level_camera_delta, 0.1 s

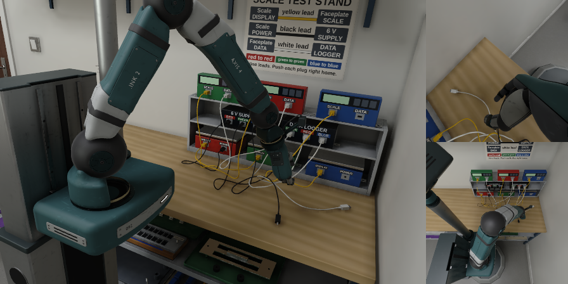R 262 422 842, 51 53 67, -1 79 -61, 21, tips 15 22 124, 15 72 125, 7 43 74. Base. Camera 584, 2 37 93, 100 -5 0

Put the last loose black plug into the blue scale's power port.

R485524495490517535502t500498500i500501500m500500500 B500500500
